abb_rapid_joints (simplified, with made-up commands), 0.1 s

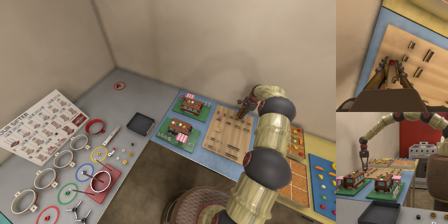R joints 17 55 20 51 0 53 62, 772 -233 35, 0 0 -100, -98 -18 0, 16. Torso joints 273. Base. Camera 54 203 935, 57 12 -81, 21 -98 0
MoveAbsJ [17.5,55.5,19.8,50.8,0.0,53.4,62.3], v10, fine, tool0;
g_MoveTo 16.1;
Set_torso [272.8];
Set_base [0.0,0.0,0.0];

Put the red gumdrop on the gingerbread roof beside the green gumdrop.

MoveAbsJ [17.1,52.3,20.1,52.9,0.0,54.2,62.8], v150, fine, tool0;
g_MoveTo 13.8;
Set_base [0.1,0.0,0.0];
